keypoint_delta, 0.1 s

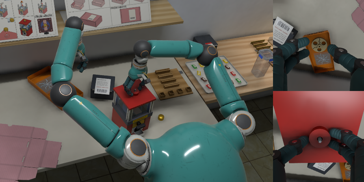R 121 1075 1081, -1 100 -1, -82 -1 -57, 34, tips 0 -26 144, 12 27 146, -12 25 146. L -153 1026 1128, 0 100 0, -84 0 -55, 31, tips 0 25 145, 12 -24 147, -12 -24 146. Base. Camera 1318, 8 70 70, 99 -12 0

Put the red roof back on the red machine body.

R500499500514500510486500490t500490501i500508500m500510500 L500500500496500498504500503t500500500i500500500m500500500 B500500500
